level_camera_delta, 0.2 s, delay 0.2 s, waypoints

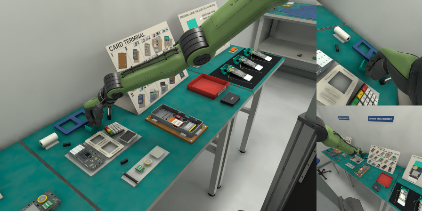R -233 602 742, 1 100 0, -84 1 54, 0, tips 15 41 124, 24 54 125, 6 54 125, -10 40 59. Base. Camera 1443, 0 57 82, 100 0 0

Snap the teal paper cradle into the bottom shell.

R500470500500501500500t501510497i499495498m500497498r500502496 B500500500
